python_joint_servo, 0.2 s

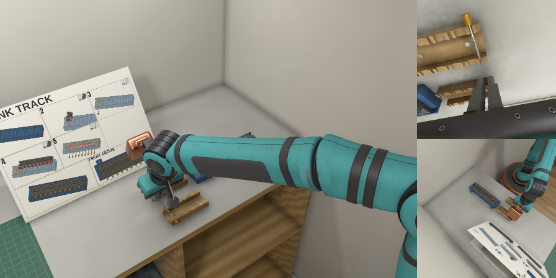R joints -39 4 108 -10 50 26, 612 404 34, 33 10 -94, -30 95 0, 6. Camera -109 496 824, 73 -24 -64, -32 -95 0
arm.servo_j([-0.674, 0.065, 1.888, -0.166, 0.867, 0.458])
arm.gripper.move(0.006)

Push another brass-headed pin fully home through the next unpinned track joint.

arm.servo_j([-0.627, 0.012, 1.874, -0.140, 0.927, 0.392])
arm.gripper.move(0.000)
